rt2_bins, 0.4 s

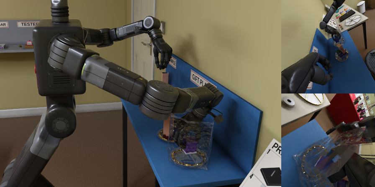R 461 -200 69, 24 28 -93, -97 0 -25, 44, tips 15 16 124, 23 75 125, 6 74 126, -10 42 57, -22 41 52. L 450 202 283, 0 0 -100, -34 94 0, 14, tips 15 -32 125, 24 -62 125, 6 -61 125, -10 -40 66, -21 -39 60. Base. Camera 33 -1186 648, 21 92 -33, 98 -22 1

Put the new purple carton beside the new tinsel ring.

0 126 128 111 128 128 128 179 128 128 128 128 128 128 128 128 128 128 128 128 128 128 128 128 128 128 128 128 128 216 128 128 128 128 128 128 128 128 128 128 128 128 128 128 128 128 128 128
